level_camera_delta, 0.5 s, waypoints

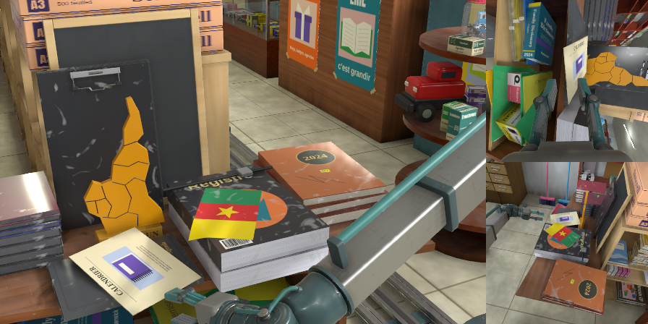R -108 601 782, -65 31 69, -21 -95 23, 33. Camera 638, 0 40 92, 100 1 0

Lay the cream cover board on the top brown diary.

R461525526534500528500
